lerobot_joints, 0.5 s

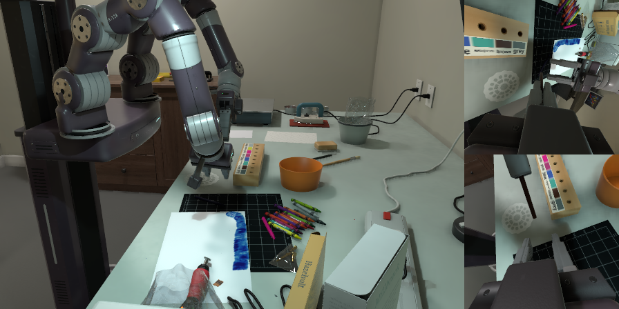R joints 21 32 25 108 57 51 -156, 379 -153 74, 0 70 -72, 100 -6 -6, 38. L joints -13 13 36 105 77 45 -54, 379 -43 136, 0 -71 -70, 0 -70 71, 7. Torso joints 618. Base. Camera 539 -1031 442, -13 93 -34, 99 13 -1
{"right_j1.pos": 20.5, "right_j2.pos": 31.5, "right_j3.pos": 24.6, "right_j4.pos": 108.4, "right_j5.pos": 56.7, "right_j6.pos": 51.2, "right_j7.pos": -156.3, "right_grip.pos": 40, "left_j1.pos": -13.0, "left_j2.pos": 13.1, "left_j3.pos": 36.4, "left_j4.pos": 105.1, "left_j5.pos": 77.2, "left_j6.pos": 45.3, "left_j7.pos": -54.1, "left_grip.pos": 7, "t1.pos": 618.5, "forward.pos": 0.0, "left.pos": 0.0, "turn_left.pos": 0.0}

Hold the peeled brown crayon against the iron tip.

{"right_j1.pos": 24.6, "right_j2.pos": 32.8, "right_j3.pos": 20.2, "right_j4.pos": 108.0, "right_j5.pos": 48.6, "right_j6.pos": 49.7, "right_j7.pos": -131.6, "right_grip.pos": 49, "left_j1.pos": -13.0, "left_j2.pos": 13.2, "left_j3.pos": 36.3, "left_j4.pos": 105.0, "left_j5.pos": 77.0, "left_j6.pos": 45.4, "left_j7.pos": -54.0, "left_grip.pos": 4, "t1.pos": 618.4, "forward.pos": -0.1, "left.pos": 0.1, "turn_left.pos": 0.0}
